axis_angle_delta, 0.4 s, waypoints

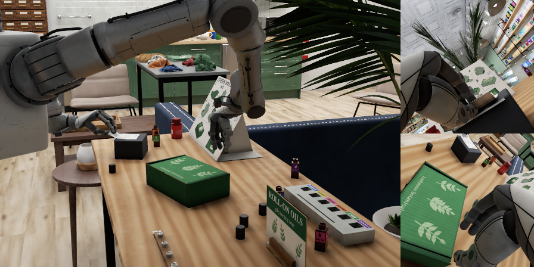R 618 -225 160, 0 0 -100, 32 95 0, 33, tips 15 26 134, 25 75 135, 6 75 135, -12 76 131. L 637 376 95, 54 -62 -57, -38 43 -82, 0, tips 18 -44 133, 24 -56 134, 7 -57 135, -11 -54 131. Base. Camera -408 -1157 571, 68 68 -26, 70 -71 -1

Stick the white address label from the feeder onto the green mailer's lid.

right position: 0.0 0.0 0.0; rotation: 0.79 -0.54 0.29 0.2; gripper: 3.3; thumb: 0.0 -0.1 0.0; index: 0.0 0.0 0.0; middle: 0.0 -0.1 0.0
left position: -1.4 1.4 6.0; rotation: 0.39 0.85 0.35 0.1; thumb: 0.0 -1.2 -0.4; index: -0.1 0.7 -0.3; middle: 0.0 0.3 -0.2; ring: 0.0 0.2 -0.1
base: 0.0 0.0 0.0
